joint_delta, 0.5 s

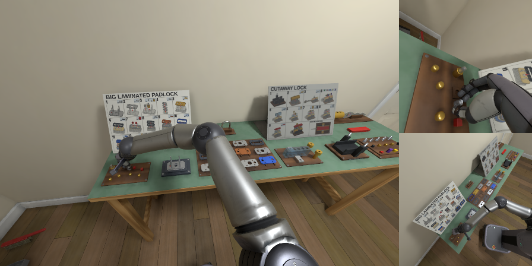R joints 106 16 58 75 -92 -37 41, 621 35 23, 0 0 -100, 91 42 0, 17, tips 13 25 105, 20 54 105, 5 54 106, -8 34 56. Torso joints 710. Base. Head -32 40. Camera 124 -46 543, 65 -41 -64, -53 -85 0

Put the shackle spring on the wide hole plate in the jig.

R500500500500500500500485t500510500i500498500m500489500r500500500 B500500500 E501500
